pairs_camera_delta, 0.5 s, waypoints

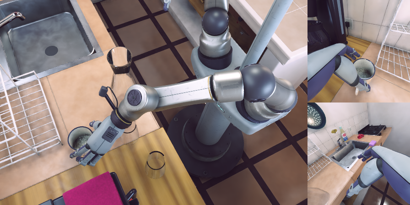R -4 -355 940, -48 81 33, -73 -58 37, 106, tips 16 -12 136, 28 115 137, 6 116 138, -18 116 134. L -215 118 861, -60 18 78, 33 -83 45, 100, tips 17 6 137, 28 -109 138, 5 -110 138, -17 -110 134. Camera 893, 2 -47 -88

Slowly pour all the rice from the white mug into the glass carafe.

R: position x=+0 y=+0 z=+0 | L: position x=-19 y=+3 z=+19 rotation rx=-0.1 ry=-0.2 rz=+0.0 grip=-23 thumb thumb_x=+0 thumb_y=-20 thumb_z=+2 index index_x=+0 index_y=+10 index_z=+2 middle middle_x=+0 middle_y=+6 middle_z=+0 ring ring_x=+0 ring_y=+2 ring_z=+0
